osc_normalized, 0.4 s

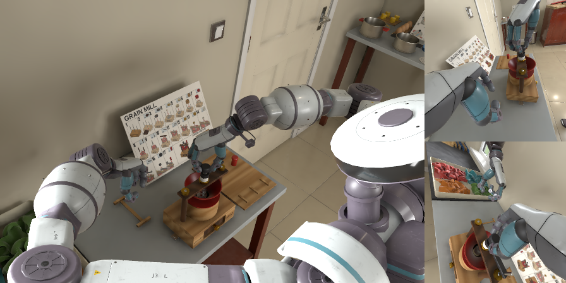R 596 -87 1043, 1 -1 -100, 74 67 0, 24, tips 22 36 153, 34 81 154, 9 80 154. L 678 131 1003, -27 -14 -95, -47 88 0, 14, tips 24 -34 133, 26 -83 135, 9 -54 93. Base. Camera -22 675 1992, 47 -59 -65, -72 -69 11

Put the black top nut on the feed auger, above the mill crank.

[-0.003, -0.003, -0.049, 0.000, 0.000, 0.000, 0.86, 0.000, 0.000, 0.000, 0.000, 0.000, 0.000, 0.000, 0.000, 0.000, 0.000, 0.000, 0.000, 0.000, 0.000, 0.000, 0.76, 0.000, 0.000, 0.000, 0.000, 0.000, 0.000, 0.000, 0.000, 0.000, 0.000, 0.000, 0.000]
